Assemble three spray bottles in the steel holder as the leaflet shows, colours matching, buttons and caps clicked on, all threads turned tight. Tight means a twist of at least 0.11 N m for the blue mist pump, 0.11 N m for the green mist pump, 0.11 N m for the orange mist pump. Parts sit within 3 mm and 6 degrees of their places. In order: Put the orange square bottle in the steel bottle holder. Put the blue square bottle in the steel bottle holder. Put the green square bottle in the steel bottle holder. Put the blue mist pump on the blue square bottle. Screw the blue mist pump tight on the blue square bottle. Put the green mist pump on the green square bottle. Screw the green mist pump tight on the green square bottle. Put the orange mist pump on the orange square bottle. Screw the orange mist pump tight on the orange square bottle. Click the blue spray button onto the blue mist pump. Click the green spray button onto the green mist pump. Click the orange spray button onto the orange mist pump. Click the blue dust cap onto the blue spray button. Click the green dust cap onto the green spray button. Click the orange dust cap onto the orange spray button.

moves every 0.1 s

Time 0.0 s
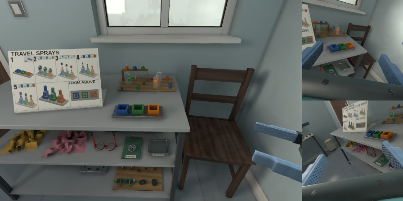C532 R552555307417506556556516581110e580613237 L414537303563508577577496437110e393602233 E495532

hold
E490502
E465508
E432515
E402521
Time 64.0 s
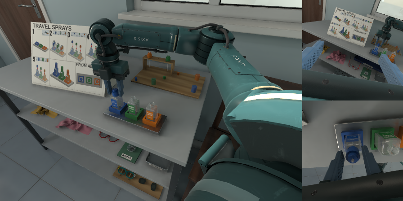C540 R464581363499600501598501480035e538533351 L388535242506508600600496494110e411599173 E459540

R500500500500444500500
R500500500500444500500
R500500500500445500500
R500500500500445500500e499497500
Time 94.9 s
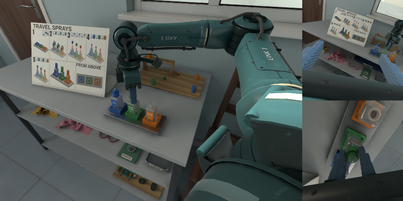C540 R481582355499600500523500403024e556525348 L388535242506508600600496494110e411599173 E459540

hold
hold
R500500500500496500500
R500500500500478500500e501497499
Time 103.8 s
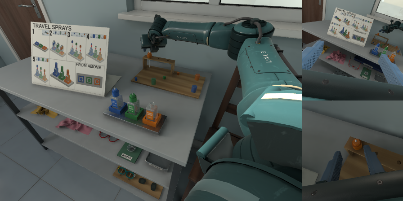C540 R496568443482562576598502521044e558528347 L388535242506508600600496494110e411599173 E459540

R502507525
R500504513
hold
R499500500500500500500
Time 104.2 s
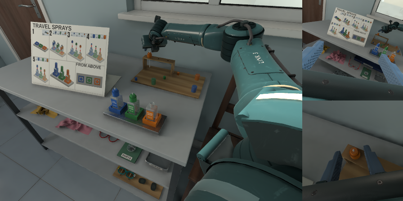C540 R496570448482561577598502522044e554530349 L387535242506508600600496494110e411599173 E459540

hold
hold
R499509505
R498518510
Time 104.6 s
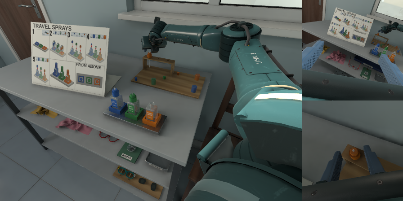C539 R496572449482561577598501522044e553530349 L387535242506508600600496494110e411599173 E459540

R497521511
R498517509
R499513506
R499510505
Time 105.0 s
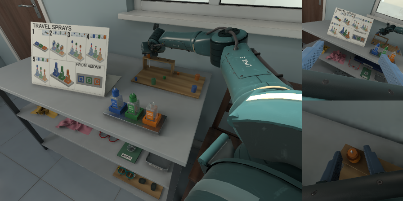C540 R495579453482561577598501522044e548534350 L388535242506508600600496494110e411599173 E459540

hold
hold
hold
R500500500500500500460
R500501500500500500460
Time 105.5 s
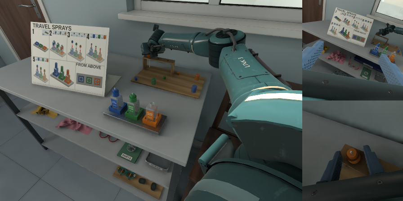C540 R495580453482561577598501522038e547534350 L388535242506508600600496494110e411599173 E459540

R500500500500500500462
R500500500
hold
hold
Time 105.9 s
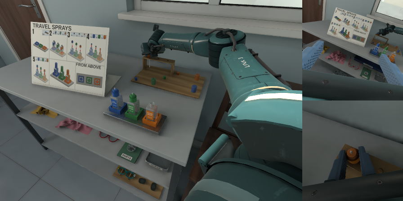C540 R495580453482561577598501522025e547534350 L388535242506508600600496494110e411599173 E459540

R500493500
R500481500
R500465500
R500453500500499500500
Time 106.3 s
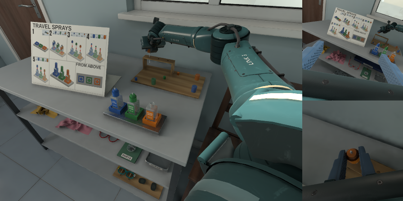C540 R495570453482561577598501522025e548532350 L388535242506508600600496494110e411599173 E459540

R501451489500496500500e516480495
R503460469500491500500e538483490
R505474453500486500500e553491484
R505486446500483500500
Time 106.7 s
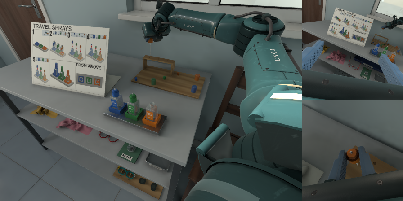C540 R496555440471560574593501536025e561525346 L387535242506508600600496494110e411599173 E459540

R505495444499481500500
R505498444499480500500
R505499444499480500500
R504500443499481500500
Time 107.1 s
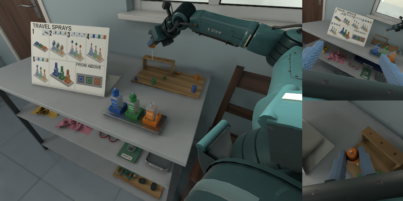C540 R498554419454561565582501557025e581531337 L387535242506508600600496494110e411599173 E459540

R504501442500481500500
R505501442500481500500
R506501443499481500500
R505501443499480500500
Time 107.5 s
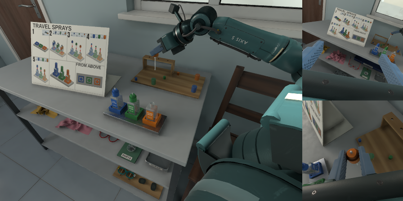C540 R501554392437561548561501579025e594538326 L387535242506508600600496494110e411599173 E459540

R505501443499480500500
R506500442500481500500e519519473
R506501442500481500500e516520474
R506502441499480500500e512520476
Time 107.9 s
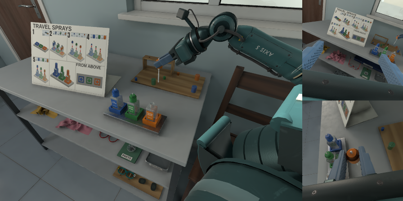C540 R503554368426560530538500593025e602546315 L387535242506508600600496494110e411599173 E459540

R506503444499483500500
R505504449499488500500
R504506458499493499500
R502508469499496500500
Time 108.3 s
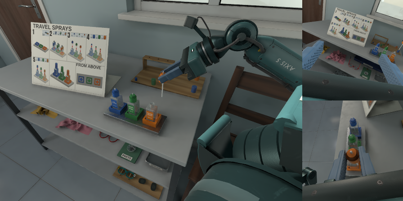C540 R505556349423561518524500597025e606553305 L388535242506508600600496494110e411599173 E459540

R501508481
R500505491
R500501498
hold
hold
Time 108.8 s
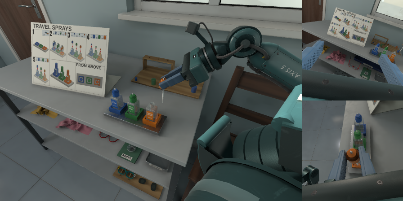C540 R505557346422561517523501597025e607554302 L388535242506508600600496494110e411599173 E459540

R489502503
R479503505500500499500
R478504505
R484506503e495494514
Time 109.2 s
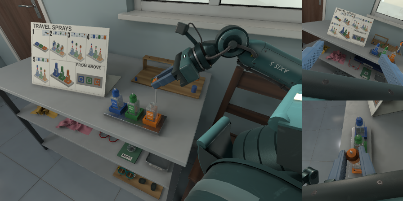C540 R499559347423562517522501597025e605550308 L388535242506508600600496494110e411599173 E459540

R492513502e498501504
R497521501
R500528500
R500530499
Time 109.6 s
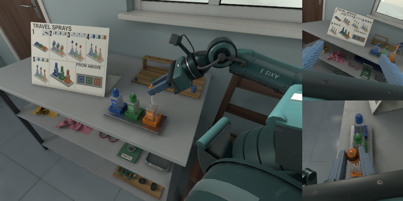C540 R496567348423561517523501597025e605550308 L388535242506508600600496494110e411599173 E459540

R500526500
R500521500
R501515500
R501511500
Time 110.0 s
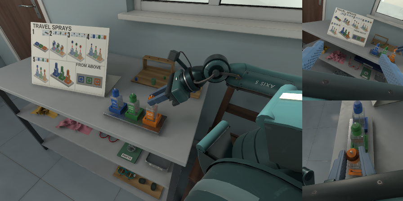C540 R496575348423561517523501597025e606549306 L388535242506508600600496494110e411599173 E459540

R500507500
R500507500e500503499
hold
hold
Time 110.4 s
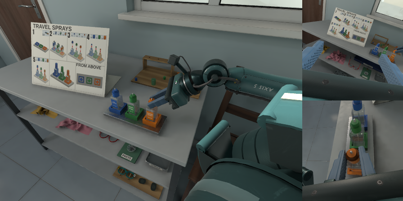C540 R497578348423561517523501597025e606550306 L387535242506508600600496494110e411599173 E459540

hold
R500501500500500500520
hold
hold
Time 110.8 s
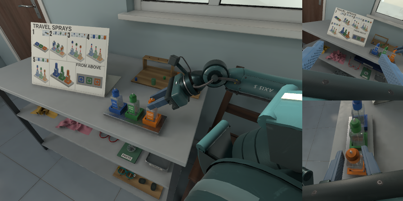C540 R497579348423561518523501597040e607550306 L388535242506508600600496494110e411599173 E459540

hold
R500498500
R503490500503498498500
R505482499507494495500
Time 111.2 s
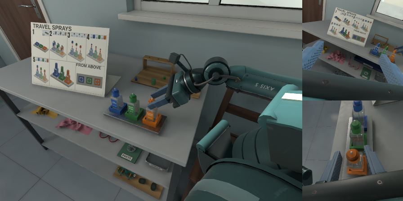C540 R497576347424562518521498598045e607550306 L388535242506508600600496494110e411599173 E459540

R505484499515485489500
R503492499523476483500
R503497500526470480500
R503498499526468479500e487490524
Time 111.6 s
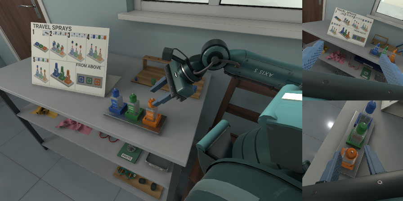C540 R499572347434574515482466592045e604547312 L388535242506508600600496494110e411599173 E459540

R503498499524466480500
R502498500523464481500
R502498500520463481500
R502498500519462481500
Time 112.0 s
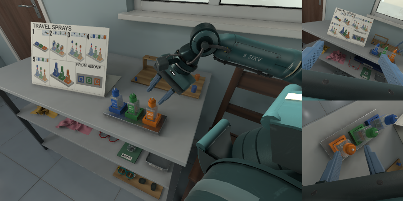C540 R500571347449585511436453561045e598541321 L388535242506508600600496494110e411599173 E459540

R502498500517461482500
R501497499515460482500
R501498500513460483500
R500498500511459483500
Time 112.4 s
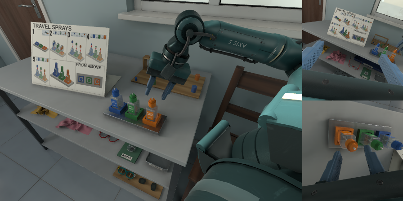C540 R500570347469595507405469497045e591535330 L388535242506508600600496494110e411599173 E459540

R500499500508457484500e478483517
R499498500506457484500
R500498501505457485500
R499499500503457485500
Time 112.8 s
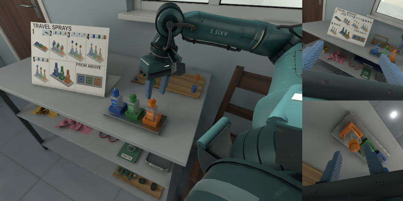C540 R500570347486599503417490445045e581529337 L388535242506508600600496494110e411599173 E459540

R495500501500464488500
R492503501499474491500
R494511502500486495500
R498518501
